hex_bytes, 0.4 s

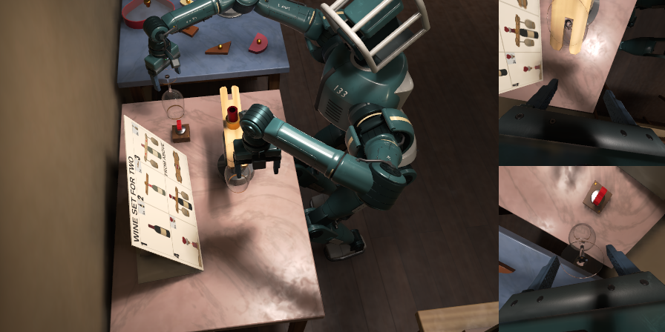R -290 1112 1079, 0 100 0, -62 1 -78, 88. L 8 995 633, 1 100 1, 99 -1 12, 86. Base. Camera 1291, -1 84 55, 100 1 0

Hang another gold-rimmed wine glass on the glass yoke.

80080080080080080033368D8B67D67FB82281D378800800800
